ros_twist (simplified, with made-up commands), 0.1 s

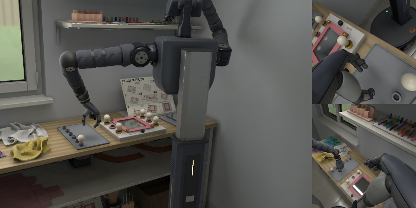R 287 -27 1459, -33 38 -87, 76 65 0, 96, tips 15 -12 123, 21 106 124, 4 106 125, -13 107 122, -28 104 102. L 309 444 861, 1 24 -97, 6 97 24, 48, tips 16 -15 124, 24 -78 125, 6 -78 125, -10 -39 65, -21 -40 58. Base. Camera -1413 618 1503, 91 -30 -28, -30 -95 5

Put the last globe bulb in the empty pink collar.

right_twist: {linear: {x: 0.000, y: 0.000, z: 0.000}, angular: {x: 0.00, y: 0.00, z: 0.00}}
right_gripper: {position: 0.096}
right_thumb: {thumb_x: 0.000, thumb_y: 0.000, thumb_z: 0.000}
right_index: {index_x: 0.000, index_y: 0.000, index_z: 0.000}
right_middle: {middle_x: 0.000, middle_y: 0.000, middle_z: 0.000}
right_ring: {ring_x: 0.000, ring_y: 0.000, ring_z: 0.000}
right_little: {little_x: 0.000, little_y: 0.000, little_z: 0.000}
left_twist: {linear: {x: -0.177, y: 0.125, z: -0.001}, angular: {x: -0.04, y: 0.00, z: 1.23}}
left_gripper: {position: 0.047}
left_thumb: {thumb_x: 0.000, thumb_y: 0.000, thumb_z: 0.000}
left_index: {index_x: 0.000, index_y: 0.000, index_z: 0.000}
left_middle: {middle_x: 0.000, middle_y: 0.000, middle_z: 0.000}
left_ring: {ring_x: 0.000, ring_y: 0.000, ring_z: 0.000}
left_little: {little_x: 0.000, little_y: 0.000, little_z: 0.000}
cmd_vel: {linear: {x: 0.000, y: 0.000}, angular: {z: 0.00}}
